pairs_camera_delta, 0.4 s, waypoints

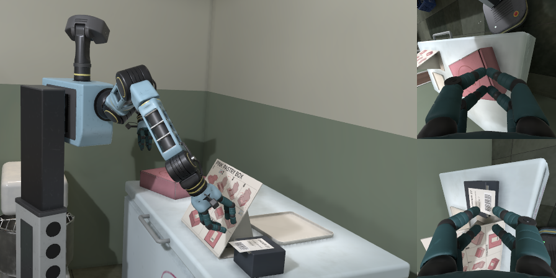R 46 239 1315, 54 75 38, -75 64 -19, 19, tips 19 -18 131, 19 18 131, -19 18 131, -19 -18 131. L -305 41 2232, 14 91 -39, -32 41 85, 0, tips 18 6 130, 19 -7 130, -19 -5 130, -19 8 130. Base. Camera 612, 6 -98 -17

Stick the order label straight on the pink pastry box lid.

R: position x=+4 y=+63 z=+13 rotation rx=+9.9 ry=+4.5 rz=-23.0 grip=+1 thumb thumb_x=+0 thumb_y=+0 thumb_z=+0 index index_x=+0 index_y=+0 index_z=+0 middle middle_x=+0 middle_y=+0 middle_z=+0 ring ring_x=+0 ring_y=+0 ring_z=+0 | L: position x=+0 y=-1 z=-1 thumb thumb_x=+0 thumb_y=-2 thumb_z=+0 index index_x=+0 index_y=+3 index_z=-2 middle middle_x=+0 middle_y=+4 middle_z=-1 ring ring_x=+0 ring_y=-3 ring_z=-1 | base forward=+0 left=+0 turn_left=+0.0
